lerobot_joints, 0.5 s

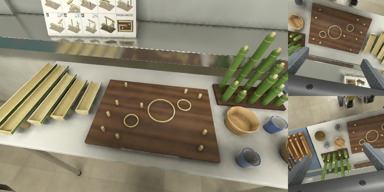R joints 16 144 18 95 -29 111 -161, 253 -315 551, 0 0 -100, 0 100 0, 110. L joints 144 -1 -113 58 147 -103 53, 403 -15 510, 0 0 -100, 0 100 0, 110. Torso joints 446. Base. Head 8 52. Camera 115 10 512, 62 8 -78, 14 -99 0
{"right_j1.pos": 15.6, "right_j2.pos": 143.8, "right_j3.pos": 18.5, "right_j4.pos": 95.2, "right_j5.pos": -29.2, "right_j6.pos": 111.2, "right_j7.pos": -160.5, "right_grip.pos": 100, "left_j1.pos": 144.3, "left_j2.pos": -0.7, "left_j3.pos": -113.4, "left_j4.pos": 57.7, "left_j5.pos": 146.9, "left_j6.pos": -103.3, "left_j7.pos": 53.5, "left_grip.pos": 100, "t1.pos": 445.7, "forward.pos": 0.0, "left.pos": 0.0, "turn_left.pos": 0.0, "pan.pos": 7.8, "tilt.pos": 51.5}

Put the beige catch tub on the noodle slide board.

{"right_j1.pos": 21.0, "right_j2.pos": 139.3, "right_j3.pos": 10.1, "right_j4.pos": 97.3, "right_j5.pos": -34.0, "right_j6.pos": 108.8, "right_j7.pos": -152.2, "right_grip.pos": 100, "left_j1.pos": 144.4, "left_j2.pos": -0.7, "left_j3.pos": -113.4, "left_j4.pos": 57.7, "left_j5.pos": 146.9, "left_j6.pos": -103.3, "left_j7.pos": 53.5, "left_grip.pos": 100, "t1.pos": 445.7, "forward.pos": 0.0, "left.pos": 0.0, "turn_left.pos": 0.0, "pan.pos": 7.7, "tilt.pos": 51.4}
